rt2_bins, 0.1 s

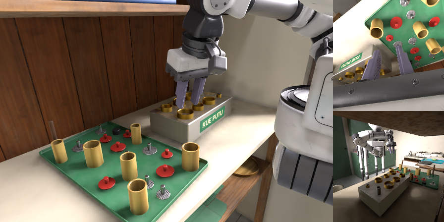R 500 38 247, 29 -5 -96, 13 99 -1, 30. Base. Camera 154 345 420, 75 -53 -40, -59 -81 -3

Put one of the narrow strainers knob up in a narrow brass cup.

0 133 137 115 128 128 128 185 128 128 128
